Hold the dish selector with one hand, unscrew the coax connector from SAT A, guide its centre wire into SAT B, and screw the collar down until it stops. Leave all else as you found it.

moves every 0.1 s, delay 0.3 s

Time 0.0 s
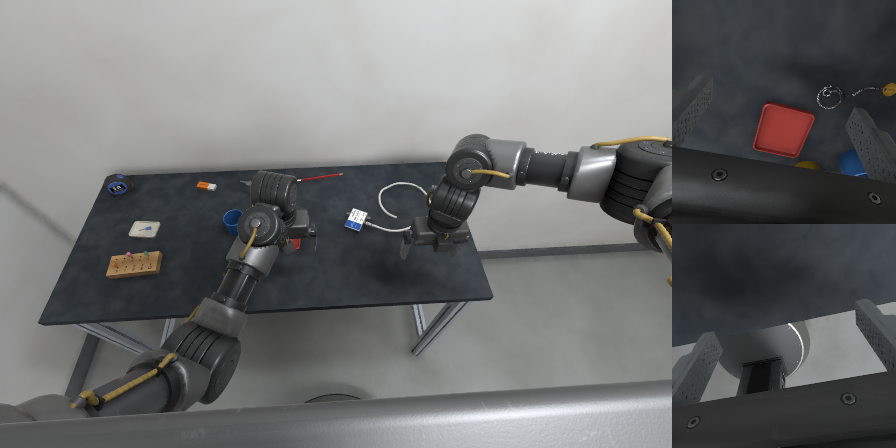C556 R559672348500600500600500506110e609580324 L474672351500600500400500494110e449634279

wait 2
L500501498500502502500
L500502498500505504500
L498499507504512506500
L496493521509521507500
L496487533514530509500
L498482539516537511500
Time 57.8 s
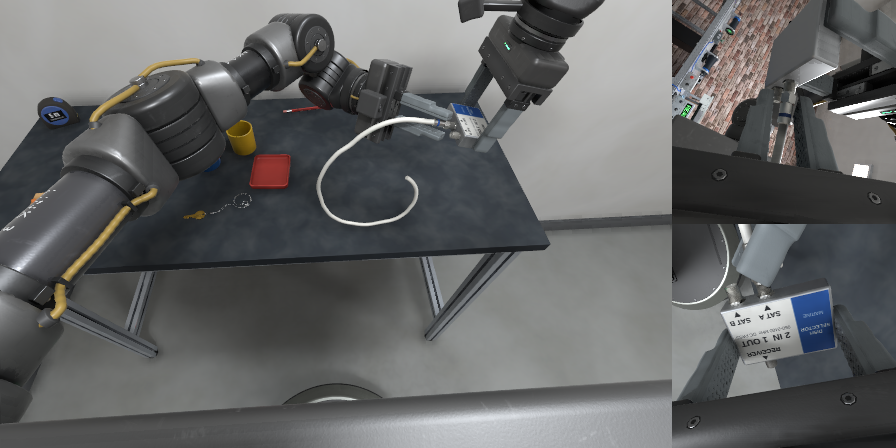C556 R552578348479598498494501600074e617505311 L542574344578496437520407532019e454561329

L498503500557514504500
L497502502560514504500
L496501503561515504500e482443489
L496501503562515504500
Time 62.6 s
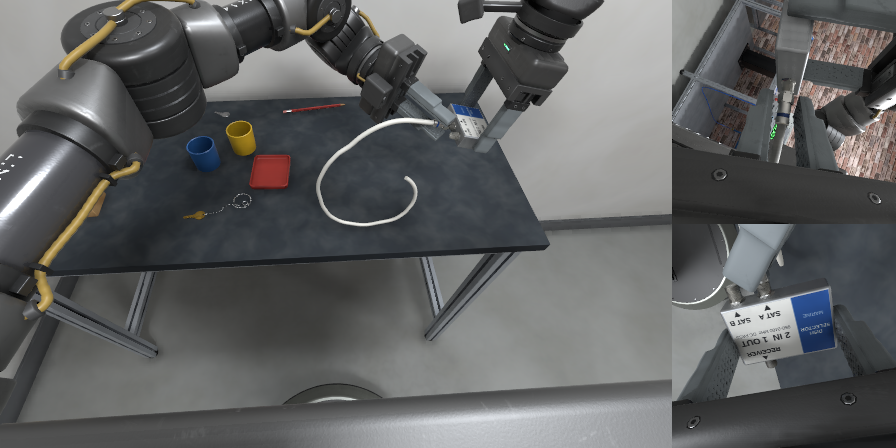C556 R552579348479598498494501600074e617505311 L541575344567540437523409467019e453536328

L497500503561515504500
L498499504562514504500
L499499504562514504500
L501499504561514504500
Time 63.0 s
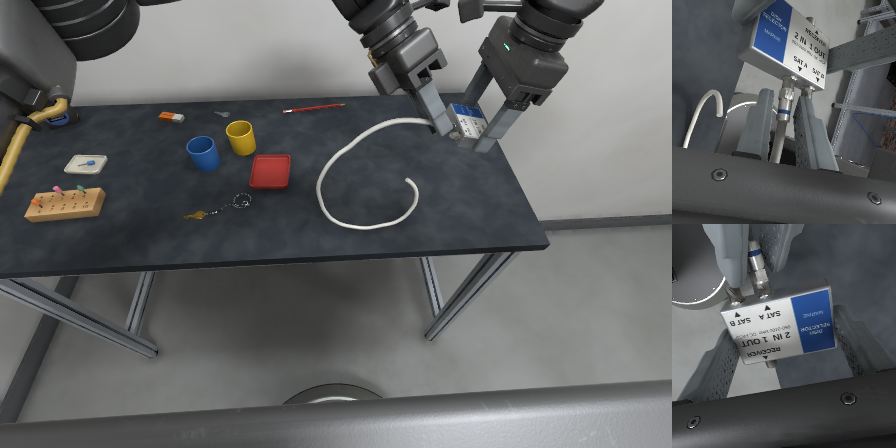C556 R552578348478598498494501600074e617505311 L540576345556578472516457411019e448519325

L503499503558514503500
L503498503554513503500
L502498502548511502500e527494492
L501497501538508502500
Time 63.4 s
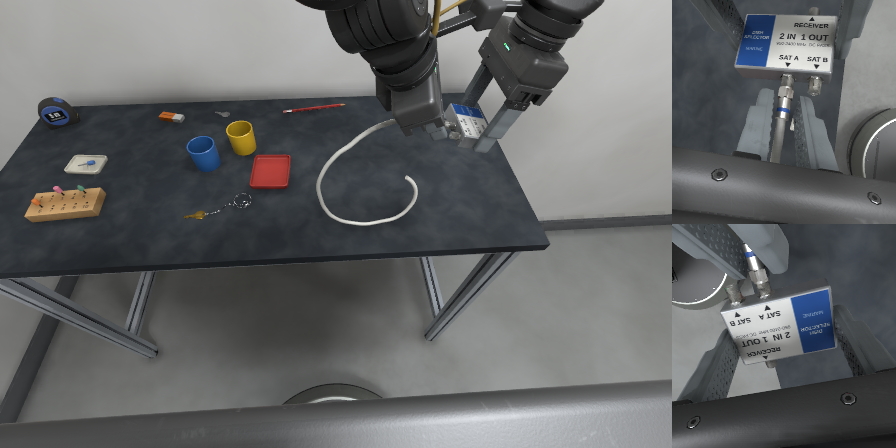C556 R552578348479598498494501600074e617505311 L540576347551580532496539408019e445503318

L501498501526506501482
L501498501514503500500
hold
L499500500
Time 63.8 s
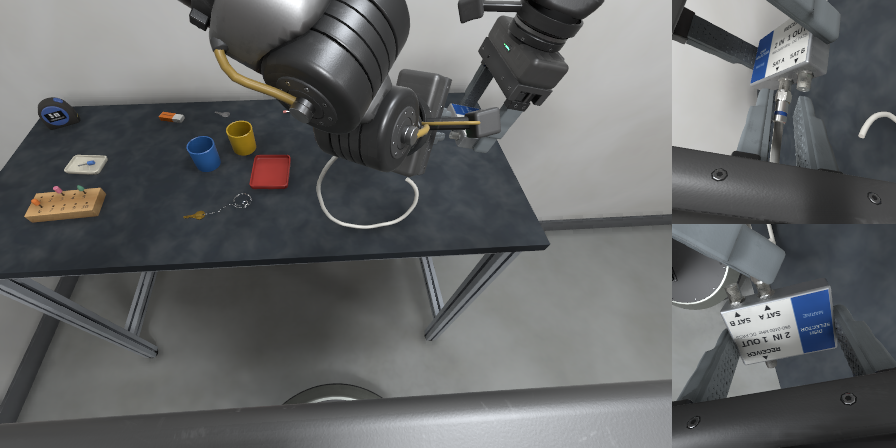C556 R552578348479598498494501600074e617505311 L541575347557548567482586453019e454500314

L500500499497499500500
L500501499490498500500
L500501499481495499500
L499502499469492498500
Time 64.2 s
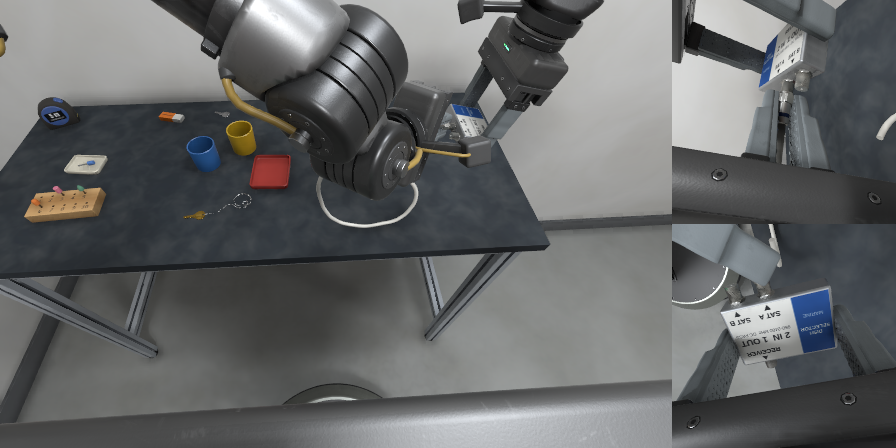C556 R552579348479598498494501600074e617505311 L541575348559540570480592465011e456501315

L499503499458490497500
L499503498448488496500
L499503497443486496500
L499502496441485496500
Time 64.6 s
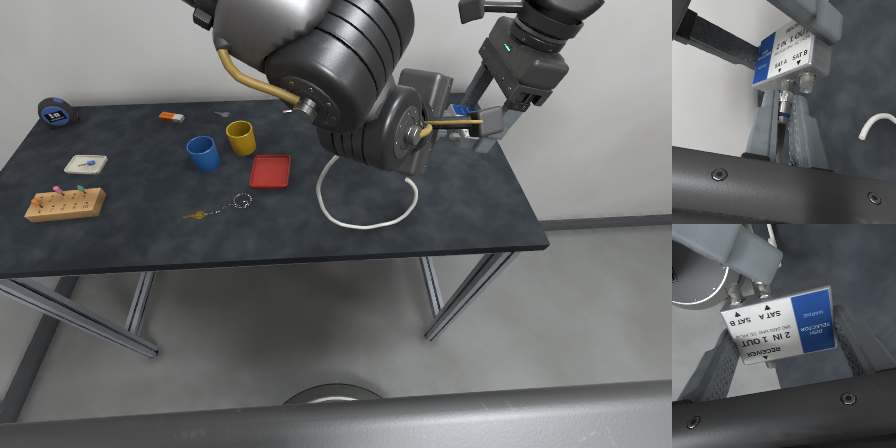C556 R553579348478598498494501600074e617506311 L541575348555555562484580443011e452500315

L500501496439485496500
L501500495438485496500
L501499495439485496500
L501499495439485496500
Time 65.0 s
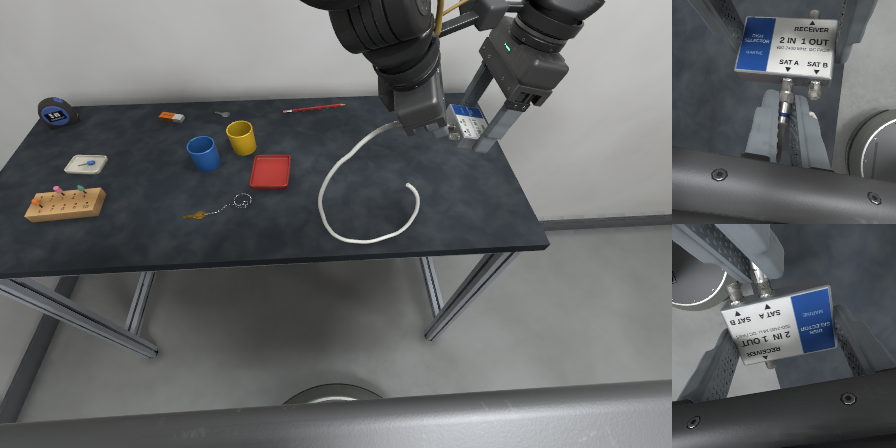C556 R552578348478598499494500600074e617505311 L541576346552585510505508400011e445511322

L502497496440486497500
L502497496440486497500
L502496497442486497500
L501497497445487497500
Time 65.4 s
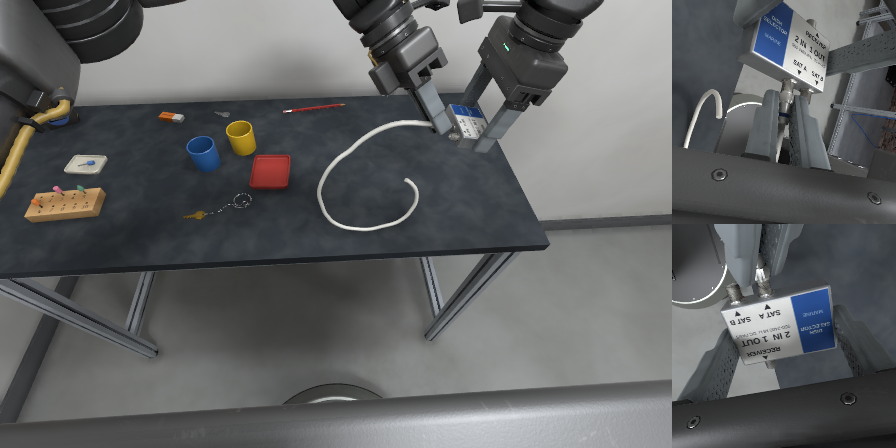C556 R552578348479598499494500600074e617505311 L541576345559569459519438424011e450525326

L500497498452489497500
L500497498463492498500
L501498498475495499500
L501499498488498499500
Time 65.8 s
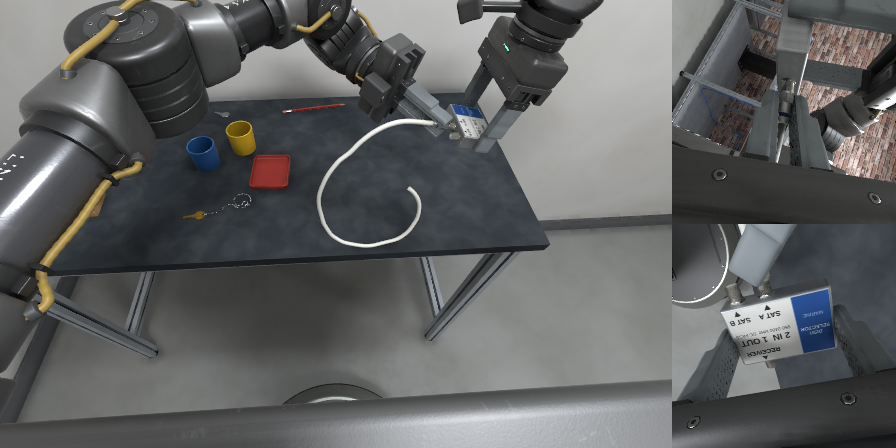C556 R552579348479598498494501600074e616505311 L541575345573520434523403496011e455548329

hold
hold
L500500499500500500500
hold
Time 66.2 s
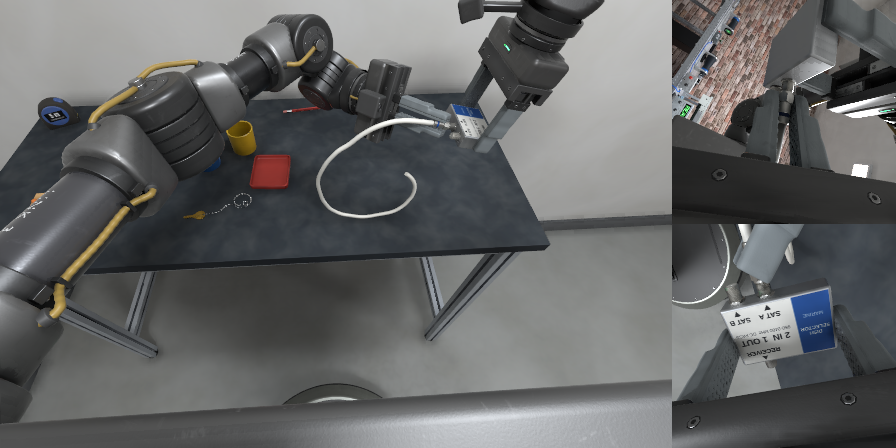C556 R553579348479598498494501600074e617505311 L541574345578493438520409535011e453563329

hold
hold
L500500499501500500510
L500500499501500500508
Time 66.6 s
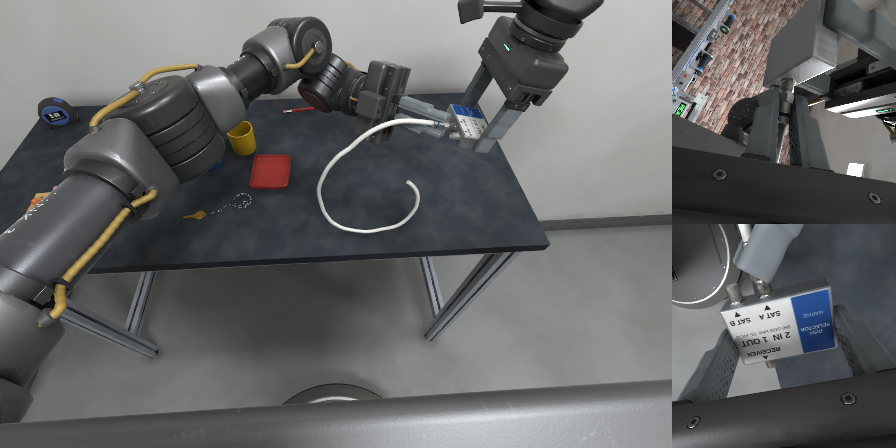C556 R553579348479598498494501600074e617505311 L541574345579492439519409536011e453563329

hold
hold
L500499499502501500500
L500500499509503501500
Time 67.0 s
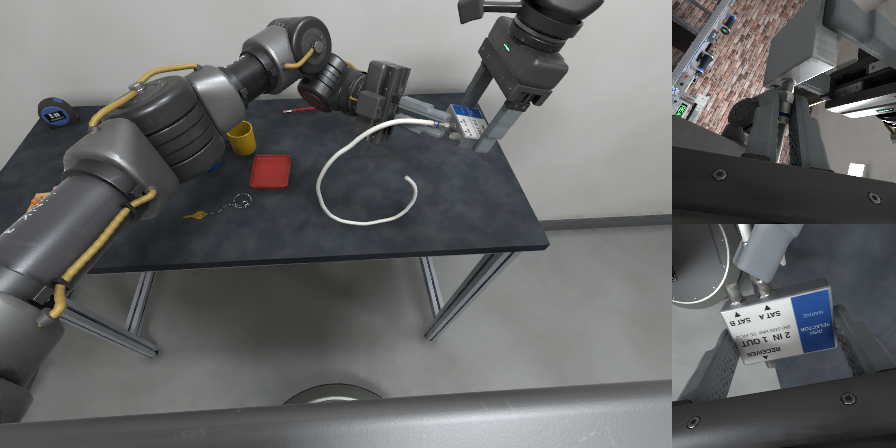C556 R552579348479598498494501600074e617505311 L541574345579492439519409536013e453563329

L500500499519505501500
L500501499532507502500
L499502499543510502500
L499503499552512503500e501441498
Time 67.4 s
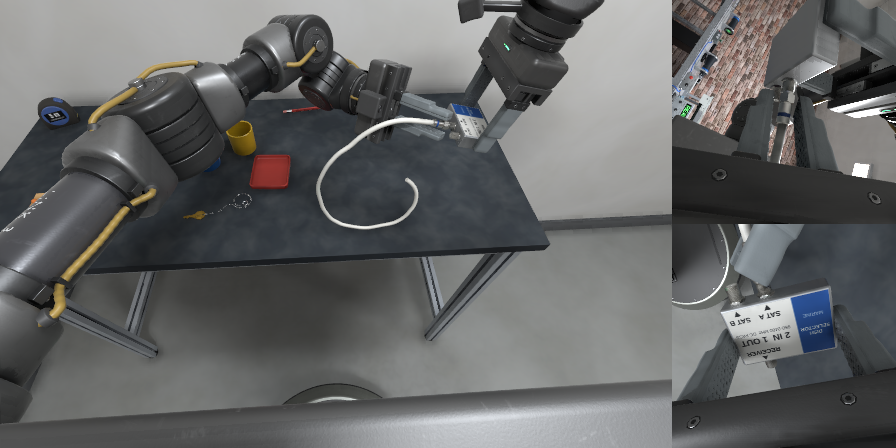C556 R552579348479598498494501600074e617505311 L541574344577498436521406528019e454558329

L499503500557513504500
L498502501560514504500
L496502503562514504500
L495501504561514504500
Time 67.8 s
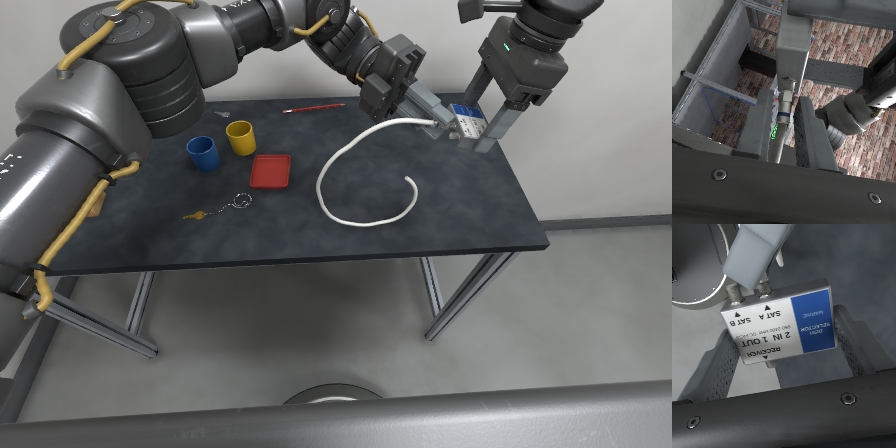C556 R552579348479598498494501600074e617505311 L541575344569533436523406476019e454542329

L496500504561514504500
L498499504561514504500
L500499503562514504500
L502499504560514504500
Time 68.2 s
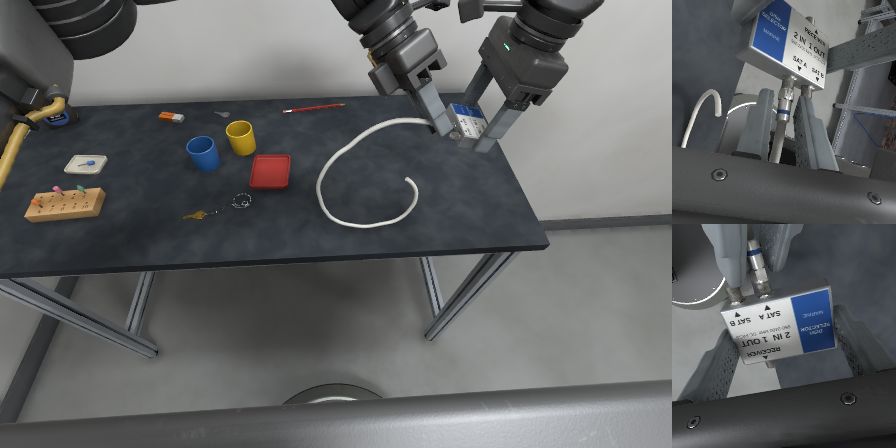C556 R552578348479598498494501600074e617505311 L540576345555581479513466407019e446514323

L502499503559514504500
L502498503554512503500
L502498502548511502500
L502498502538508501500
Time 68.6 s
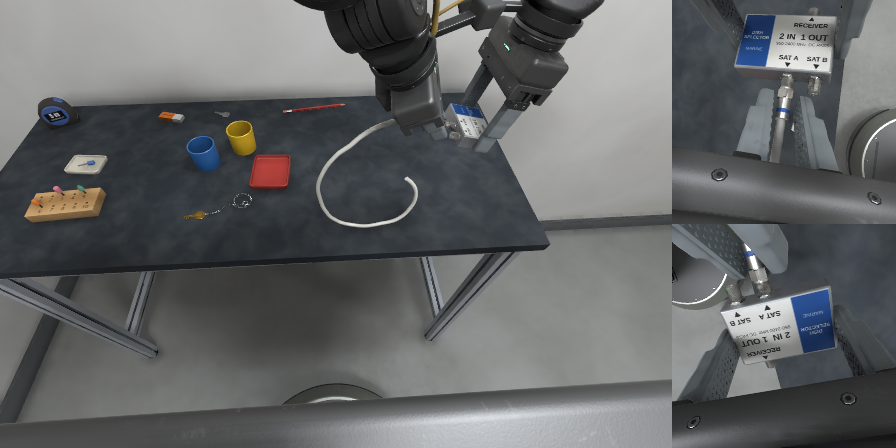C556 R552578348479598498494501600074e617505311 L540576347552577538493548412019e447501316

L501498501527506501482
L500499501514503501500
hold
hold
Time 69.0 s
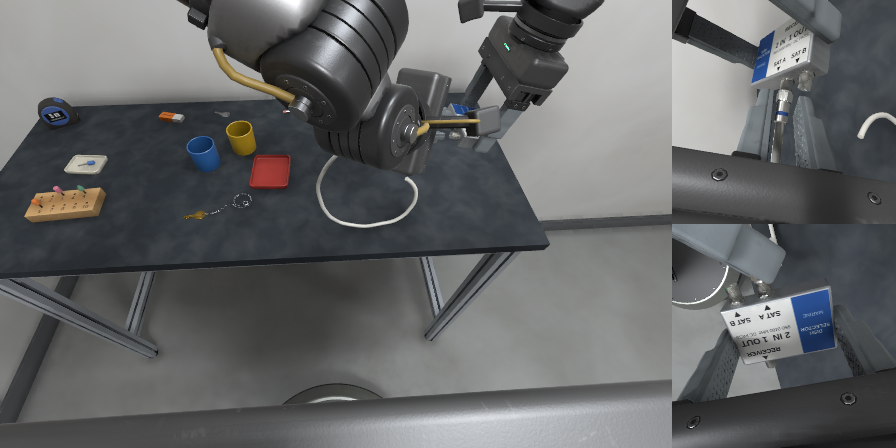C556 R552578348479598498494501600074e617505311 L541575348557548566482586453019e453500315

hold
L500500500
L500500500498499500500
L500500500493498499500
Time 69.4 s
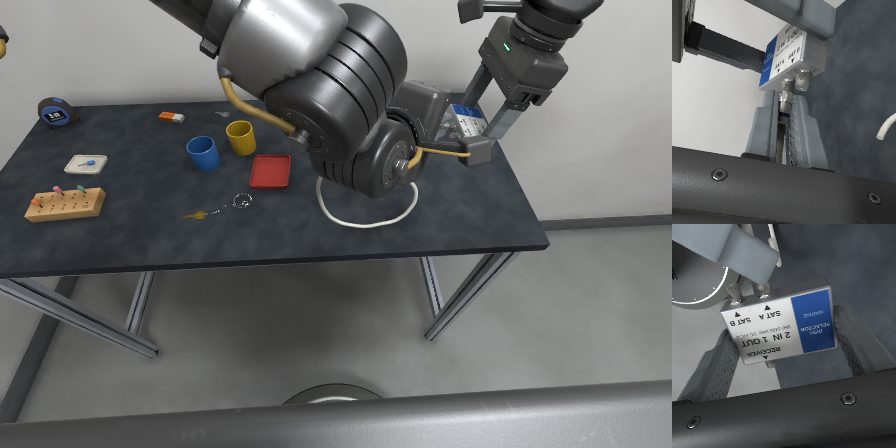C556 R552579348479598498494501600074e617505311 L541575348559540570480591465011e456501315

L499501499485496499500
L499501499475494498500e486494499
L499502499467492498500
L499502499461491497500
L499502498456490497500
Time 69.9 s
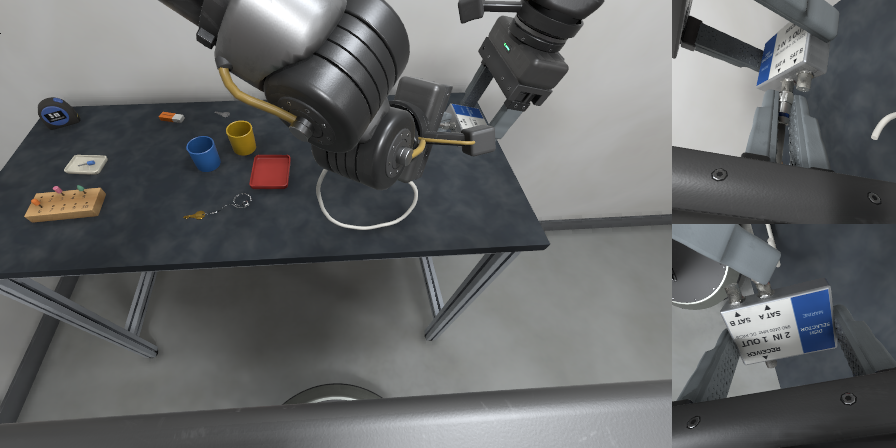C556 R552579348478598498494501600074e617506311 L541575348557549566483586451011e453500315

L499502497453489497500
L500502497453488497500
L500502496453488497500
L500501496453489497500
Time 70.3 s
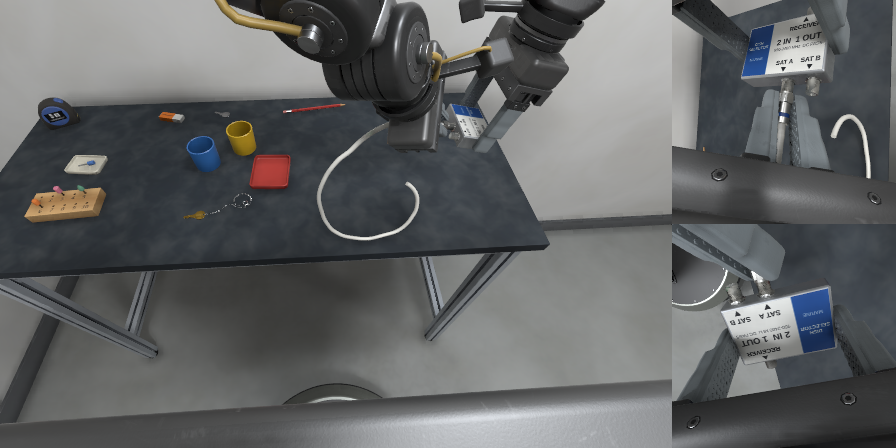C556 R552578348478598499495500600074e617506311 L541576347553574542492554416011e446502317

L500500496452489497500
L501499496452489497500
L501499496453488498500
L501498496453488498500
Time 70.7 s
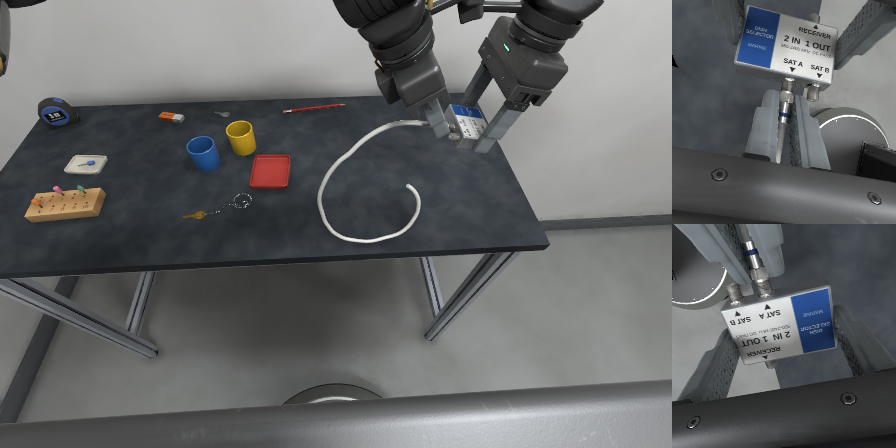C556 R552578348479598499494500600074e617505311 L541576346554584490510482402011e446516324

L501498496453489497500
L501497497454490497500
L501497498458491497500
L501497498462491497500
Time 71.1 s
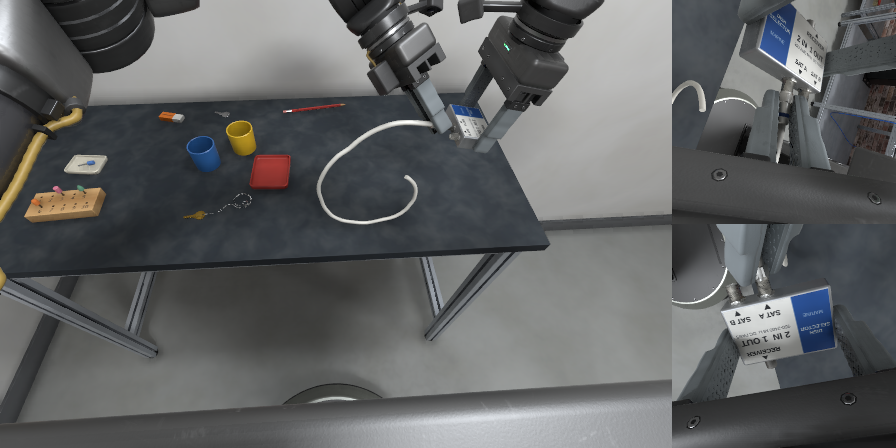C556 R552578348479598498494500600074e617505311 L541576345560566455521432430011e451527327

L501498498471493498500
L500498498480496499500
L500499498490498499500
L499499498
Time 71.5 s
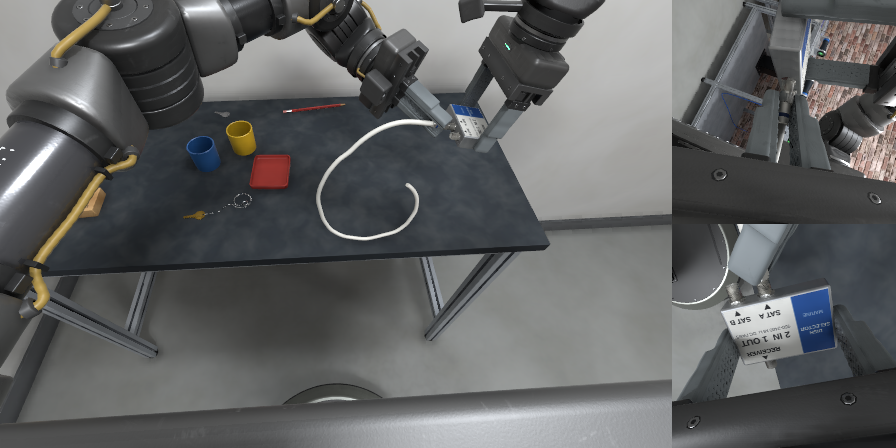C556 R552578348478598498494501600074e617505311 L541575345571525435524404488011e455547329

L497499498
L495498498
L495498498
L495499499
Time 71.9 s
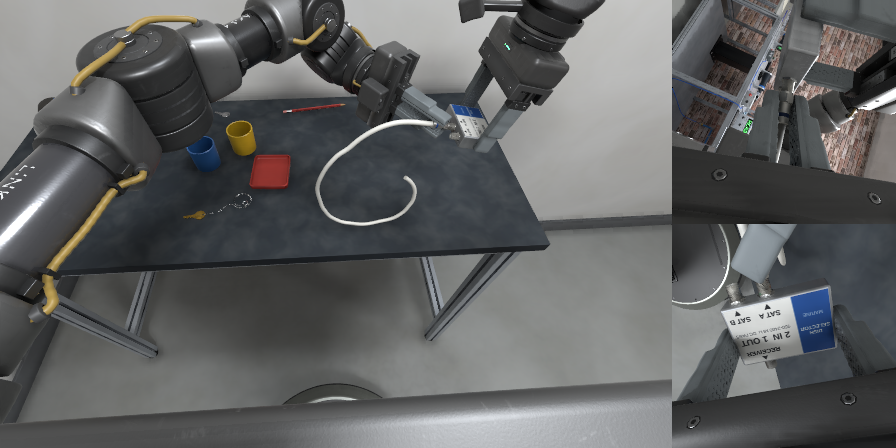C556 R552578348478598498494501600074e617505311 L541574345574515434523403502011e454550330

L496499500
L497499500
hold
hold
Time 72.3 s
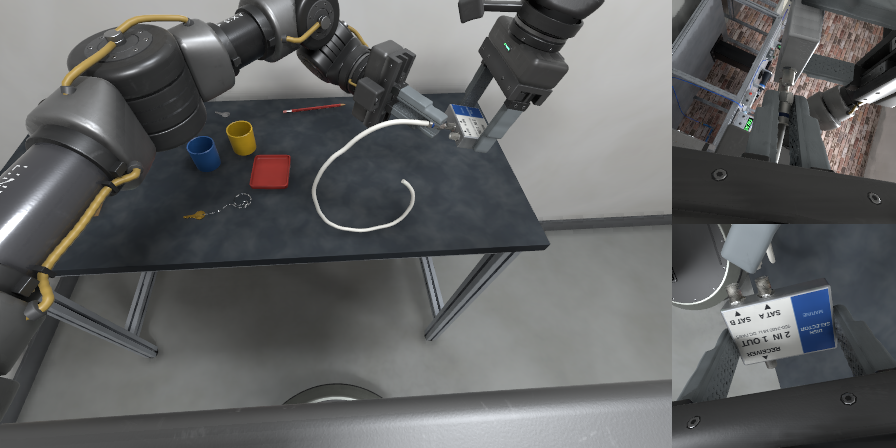C556 R552578348478598498495501600074e617506311 L539574344573516434523403502011e452550330

hold
hold
hold
hold
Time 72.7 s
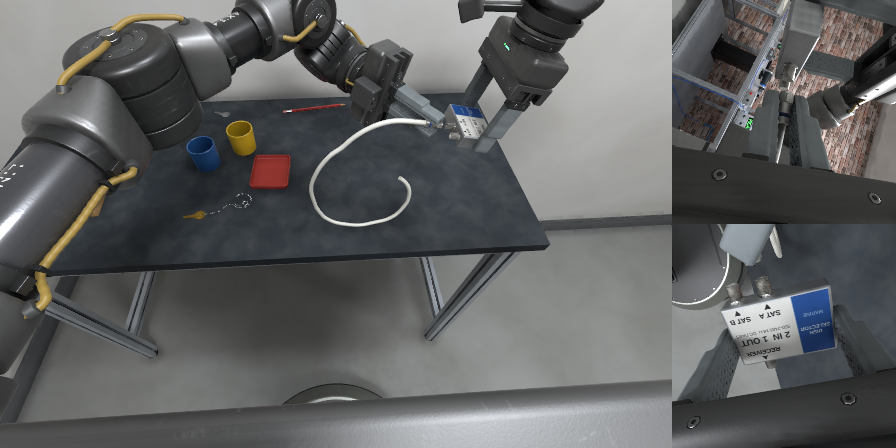C556 R552578348478598498494501600074e617506311 L538574344573516434523403502011e451550330

L500500498
L500500497
L500500494
L500500493
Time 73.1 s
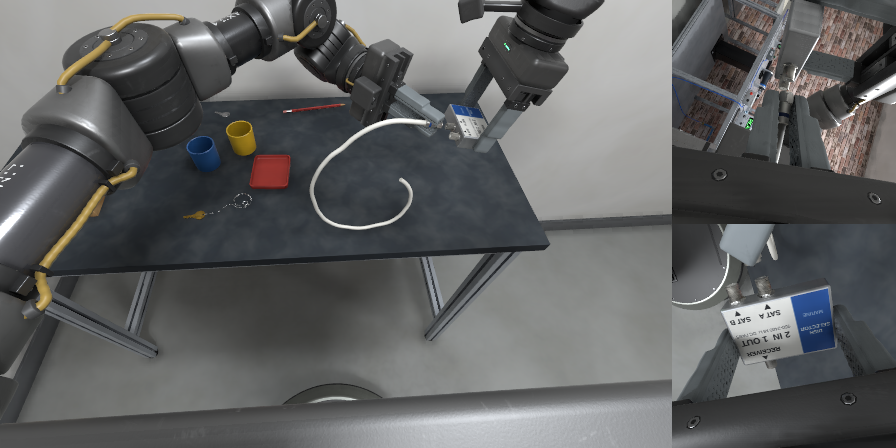C556 R552578348478598498494501600074e617506311 L538574344573516434523403502011e451550330

L499500491
L499500492
L500500493
L500500496
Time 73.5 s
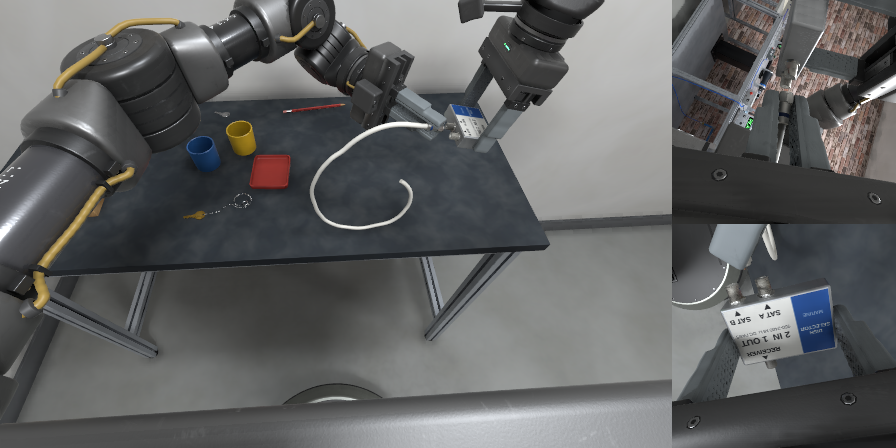C556 R552578348478598498494501600074e617506311 L539574342573516434523403502011e449552330

L500500498
hold
hold
hold
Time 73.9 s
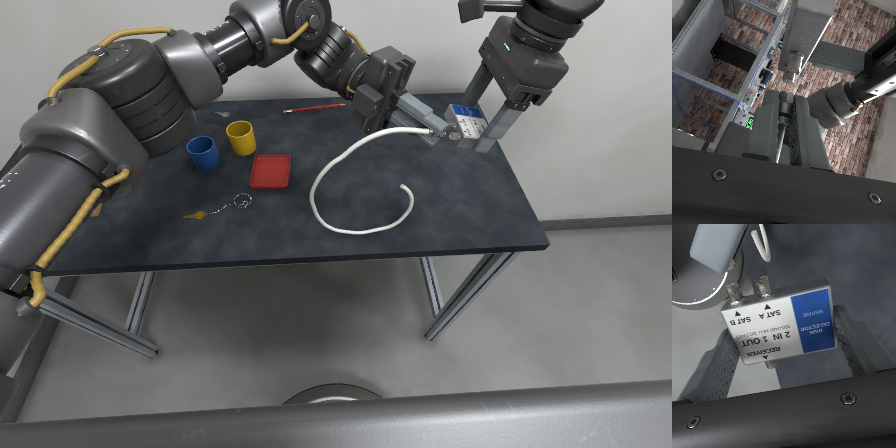C556 R552578348478598498494501600074e617506311 L539574340573516434523403502011e447554330

L500500499
L502500499
L503501500
L504501500
L505501500
L505501500
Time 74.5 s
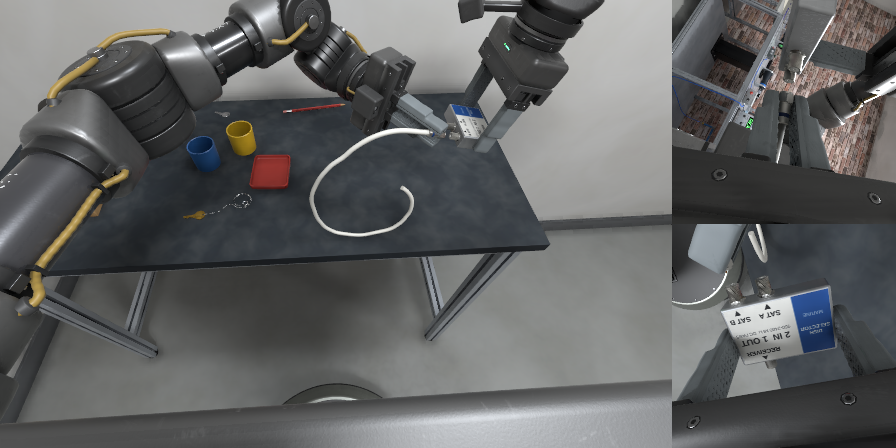C556 R552578348478598498494501600074e617506311 L539574339573516434523403502011e447555330

L505501500
L504500500
L503500500
L502500500
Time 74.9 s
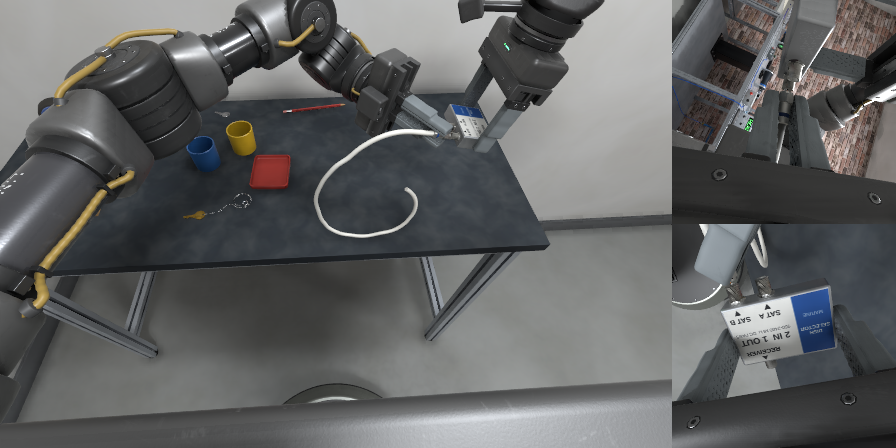C556 R552578348478598498494501600074e617505311 L541575340573516434523403502011e449554330

hold
hold
hold
hold
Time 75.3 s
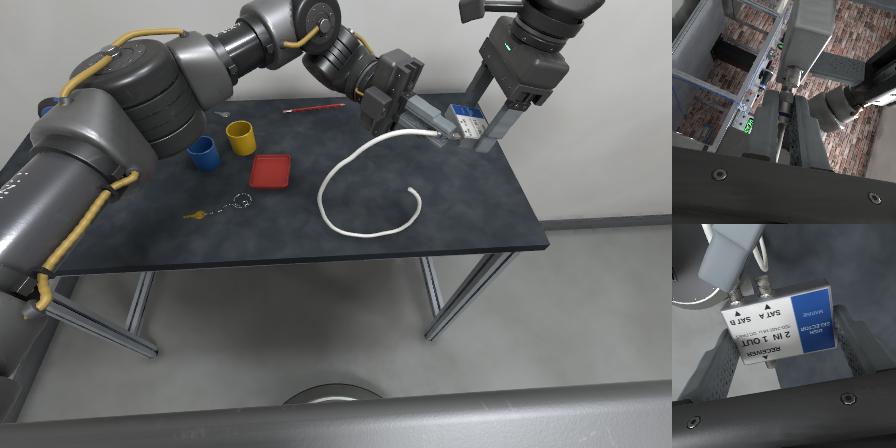C556 R553579348478598498494501600074e617506311 L542575340573516434522403502011e450554330

L501501499506501500500
L501501499513503499500
L501501499521505499500
L501501499528506500500
L500502500535507502500
L500502500540508502500
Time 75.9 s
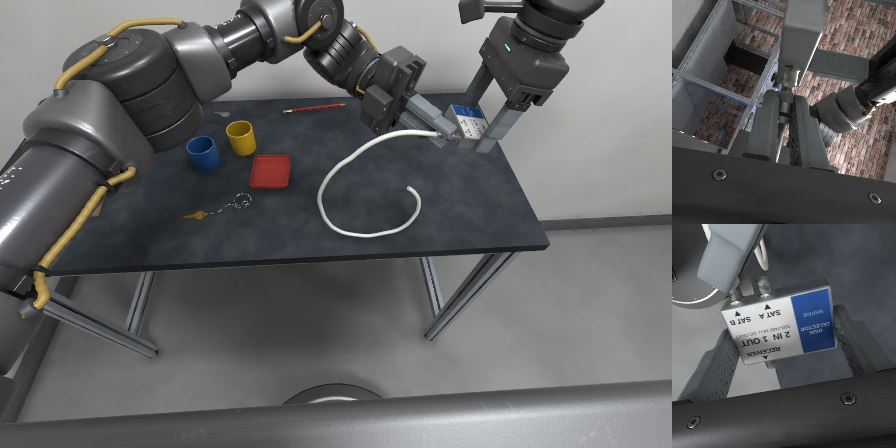C556 R553579348479598498494501600074e617505311 L542575340571525434521403486011e451549330

L500502501542509502500
L500502501543509502500
L500501501542509502500e490467493
L500501502542509502500
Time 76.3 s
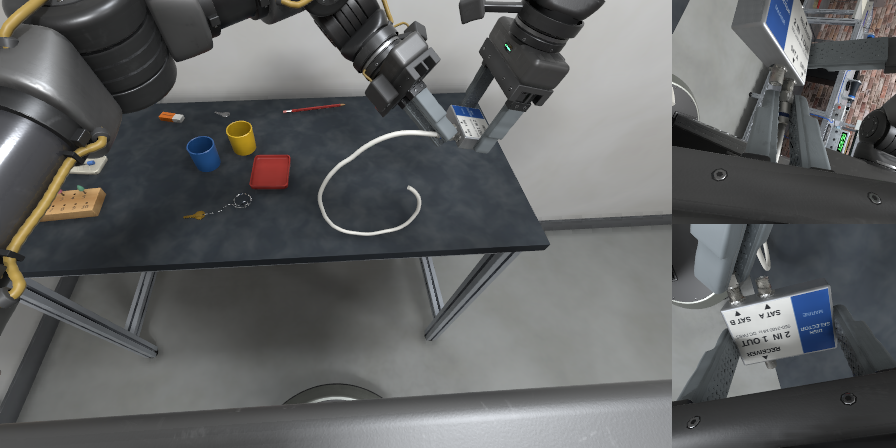C556 R553579348478598498494501600074e617506311 L542576340564554446520420444011e449537329

L500501502542509502500
L500500502542509502500
L500500502542509502500
L500499502542509503500
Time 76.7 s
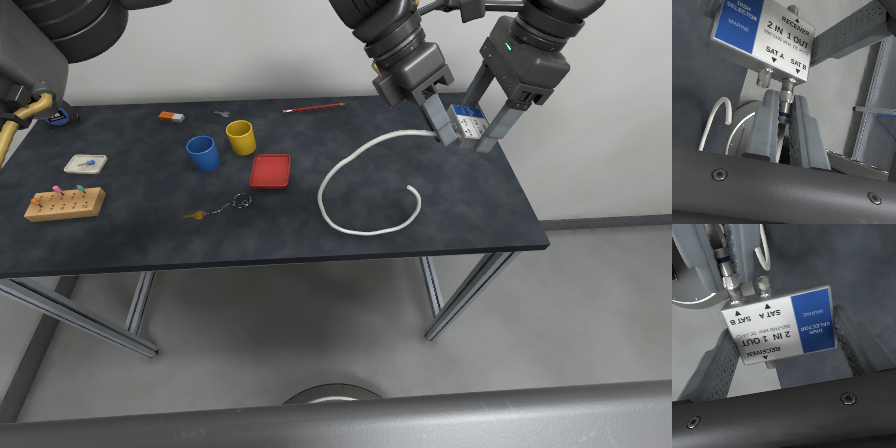C556 R553578348479598498494501600074e617505311 L542576341556581483512472405011e444520326

L501499502541509503500
L501499502540509503500
L501499502537508502500
L501498501534507502500
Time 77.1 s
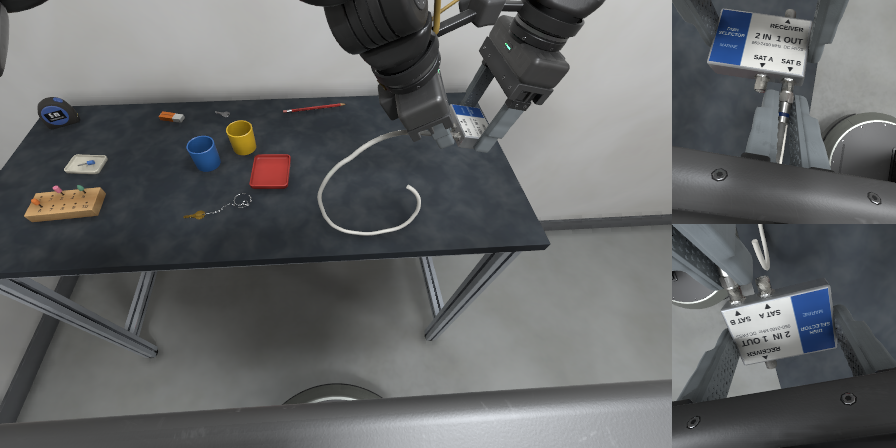C556 R553578348479598498494501600074e617505311 L541576341554582520502523403011e443512322

L501498501526506502500
L501498501518504501500
L501499501509503500500
L501500500503501500500
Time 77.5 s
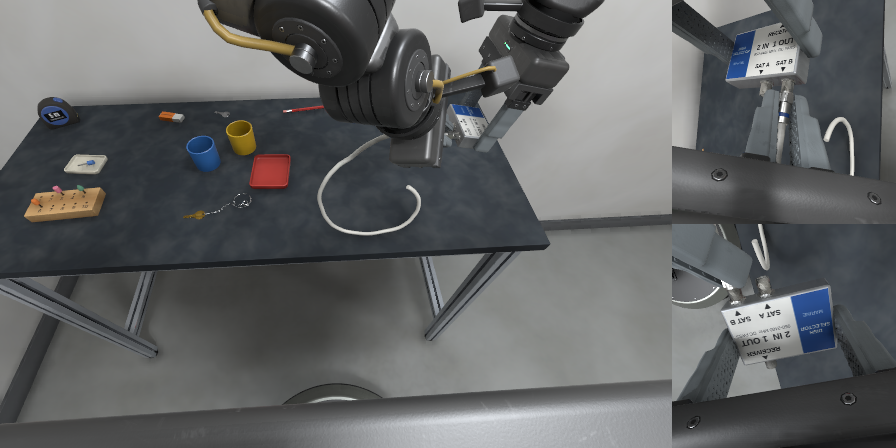C556 R553578348479598498494501600074e617505311 L541576342555565552491566426011e447505319

L499499500
L498499500500500500500
L497499500
L496499500
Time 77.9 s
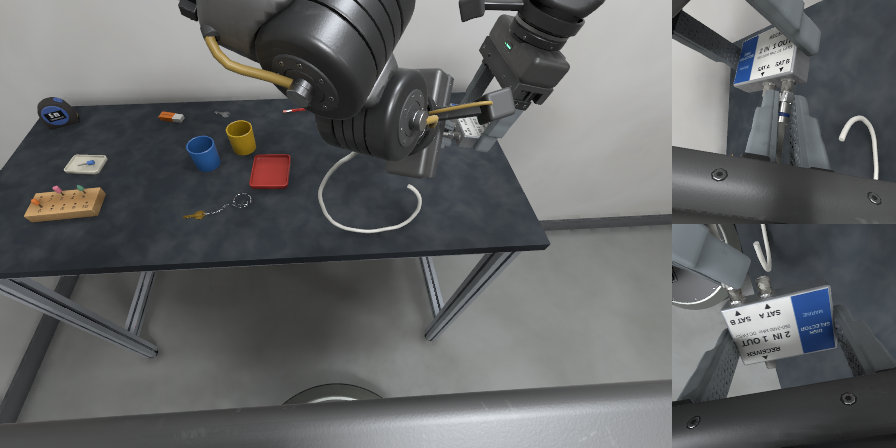C556 R553578348478598498494501600074e617505311 L541575342556559558489575435011e450504318

hold
hold
hold
hold
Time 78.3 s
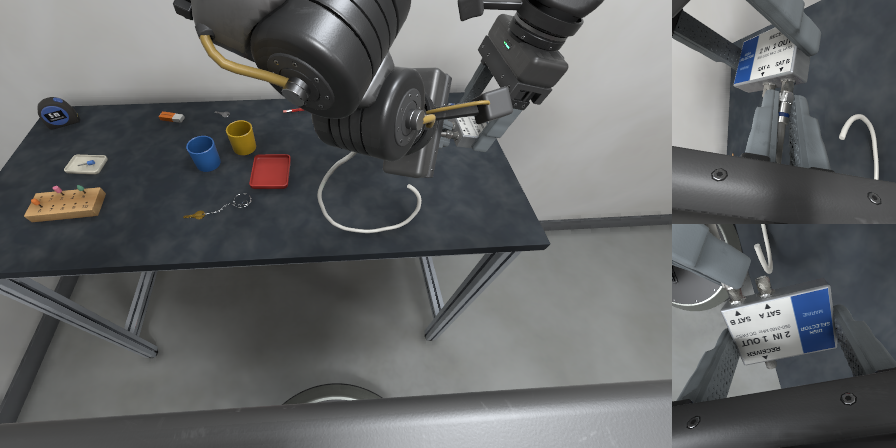C556 R552578348478598498495501600074e617505311 L541575342556559558488575435011e449504318

hold
L499500500
L501500500500500500510
L501500500500500500508
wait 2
L500500499498500500500
L500501499492498499500
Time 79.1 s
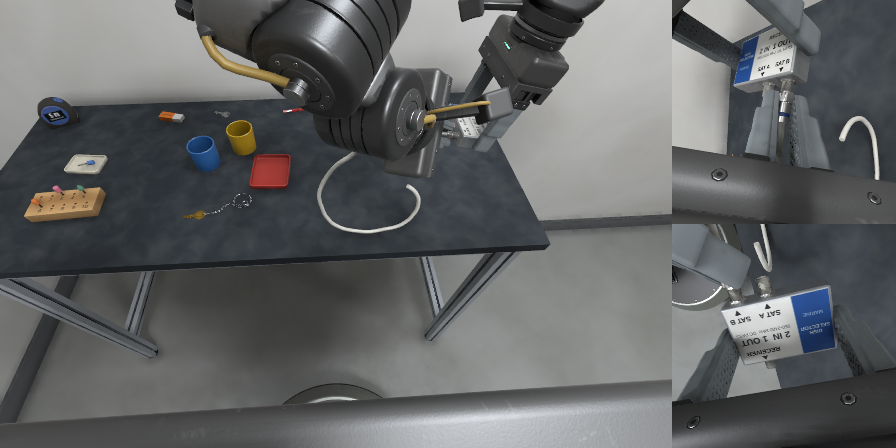C556 R552578348478598498495501600074e617505311 L541575342556559558488575435013e449505318

L500501499483496497500
L498501499472494497500
L497501498462493497500
L497501497452491497500
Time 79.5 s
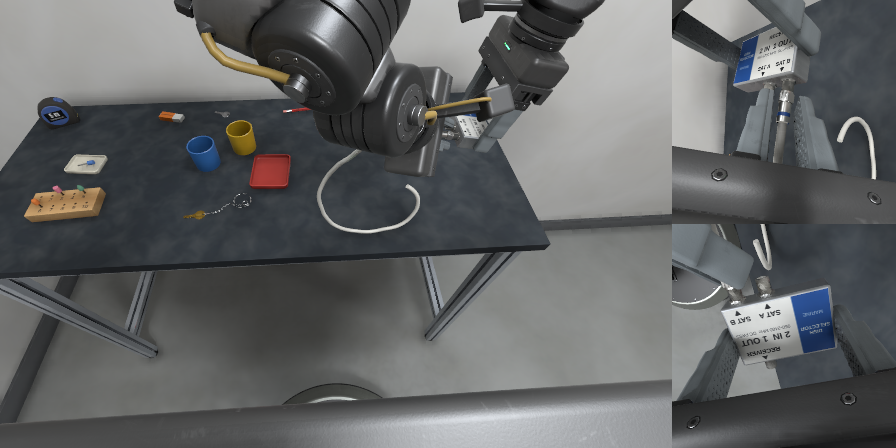C556 R552578348479598498494501600074e617505311 L541576342556563554490570430019e447505319

L498501497446490497500
L500500497444489497500
L501500496443489496500
L502499495443490496500
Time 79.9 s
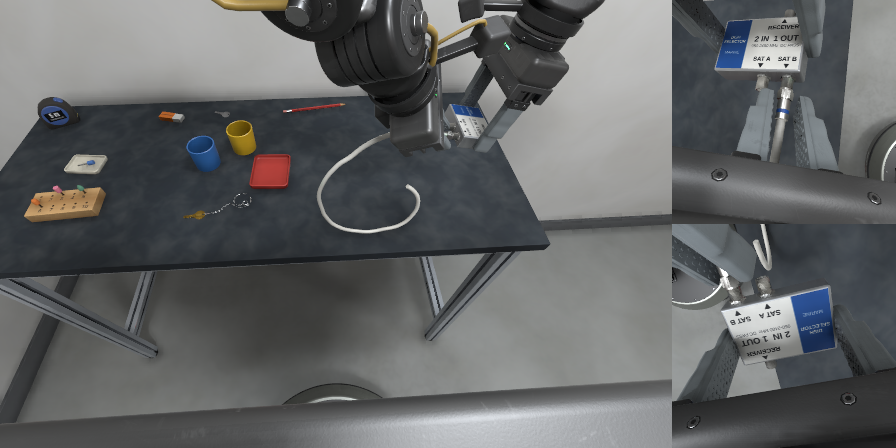C556 R552578348479598498494500600074e617505311 L540576341555579527500532405019e442510322

L503499496445490496500
L504498497449491497500
L502498497455492497500
L501498497465494498500
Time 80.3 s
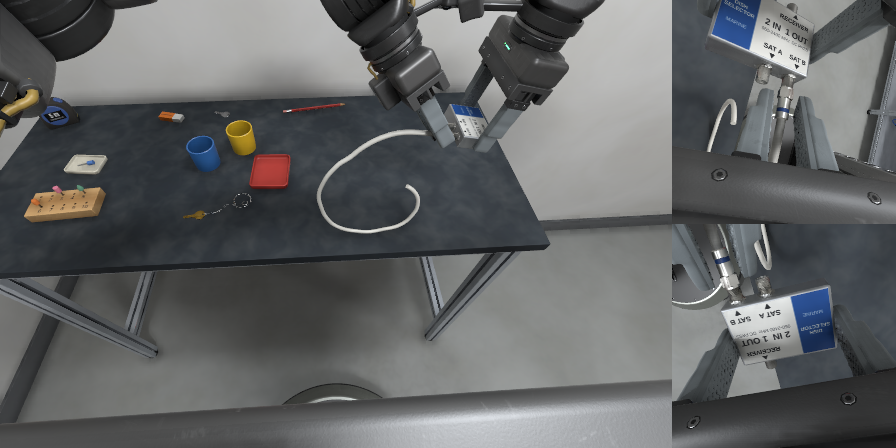C556 R552578348479598498494500600074e617505311 L541576340560572466515448416019e444529328

L500499498475495498482
L500498499487497499500
hold
L500499499499500500500
